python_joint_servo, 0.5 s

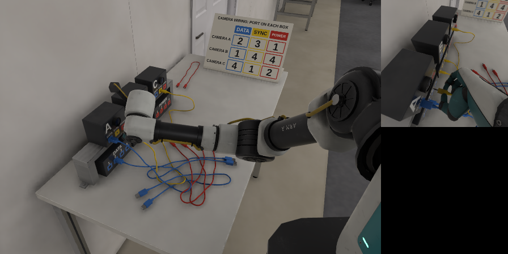R joints 14 40 83 9 -85 125, 476 -586 119, 54 1 -84, -44 -85 -29, 2, tips 16 34 106, 19 57 108, 6 45 63, -10 43 56, -22 42 51. Torso joints 452. Base. Camera 294 130 722, -2 -79 -62, -100 3 1
arm.servo_j([0.239, 0.690, 1.450, 0.163, -1.483, 2.190])
arm.gripper.move(0.002)
arm.move_thumb(0.016, 0.034, 0.106)
arm.move_index(0.019, 0.057, 0.108)
arm.move_middle(0.006, 0.045, 0.063)
arm.move_ring(-0.010, 0.043, 0.056)
arm.move_little(-0.022, 0.042, 0.051)
torso.move(0.452)
base.move(0.000, 0.000, 0.000)

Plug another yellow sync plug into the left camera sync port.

arm.servo_j([0.307, 0.666, 1.375, 0.141, -1.475, 2.146])
arm.gripper.move(0.000)
arm.move_thumb(0.018, 0.039, 0.104)
arm.move_index(0.020, 0.051, 0.105)
arm.move_ring(-0.010, 0.042, 0.056)
base.move(0.000, 0.000, -0.001)
